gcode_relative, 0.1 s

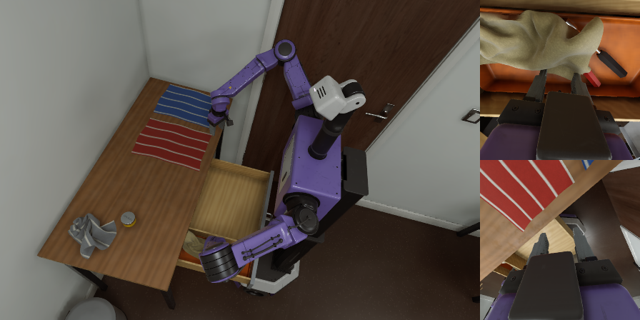R 458 -254 281, 0 0 -100, -50 -87 0, 51. L 317 300 36, 0 0 -100, -99 14 0, 50. Base. Camera 302 655 1365, 0 -58 -82, -97 -20 14

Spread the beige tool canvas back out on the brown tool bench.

T2 G91 G1 X0.1 Y0.1 Z-2.2
